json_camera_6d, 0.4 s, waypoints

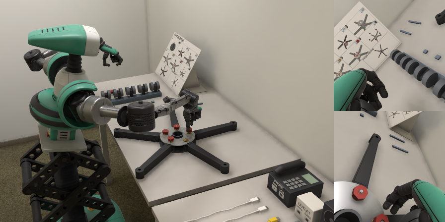R 103 68 1754, 3 89 46, 17 -46 87, 35, tips 15 22 124, 24 72 125, 6 73 125, -10 40 66, -21 39 60. L -311 -258 2184, 4 88 47, -99 9 -8, 21, tips 17 -22 107, 17 -72 108, 7 -44 75, -9 -40 66, -22 -39 60. Base. Camera 954, -3 -89 -46
{"right": {"position": [0.103, 0.068, 1.754], "rotation": [-0.985, -0.048, 0.164, 0.168, -0.455, 0.874], "gripper": 0.035, "thumb": [0.015, 0.022, 0.124], "index": [0.024, 0.072, 0.125], "middle": [0.006, 0.073, 0.125], "ring": [-0.010, 0.040, 0.066], "little": [-0.021, 0.039, 0.060]}, "left": {"position": [-0.311, -0.258, 2.184], "rotation": [0.115, 0.467, -0.877, -0.993, 0.089, -0.083], "gripper": 0.021, "thumb": [0.017, -0.022, 0.107], "index": [0.017, -0.072, 0.108], "middle": [0.007, -0.044, 0.075], "ring": [-0.009, -0.040, 0.066], "little": [-0.022, -0.039, 0.060]}, "base": [0.000, 0.000, 0.000]}

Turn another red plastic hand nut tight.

{"right": {"position": [0.104, 0.072, 1.756], "rotation": [-0.795, 0.300, -0.526, -0.605, -0.342, 0.719], "gripper": 0.035, "thumb": [0.015, 0.022, 0.124], "index": [0.024, 0.072, 0.125], "middle": [0.006, 0.073, 0.125], "ring": [-0.010, 0.040, 0.066], "little": [-0.021, 0.039, 0.060]}, "left": {"position": [-0.311, -0.257, 2.184], "rotation": [0.115, 0.467, -0.877, -0.993, 0.088, -0.083], "gripper": 0.021, "thumb": [0.016, -0.022, 0.107], "index": [0.017, -0.071, 0.108], "middle": [0.006, -0.044, 0.075], "ring": [-0.010, -0.040, 0.065], "little": [-0.021, -0.039, 0.059]}, "base": [0.000, 0.000, 0.000]}
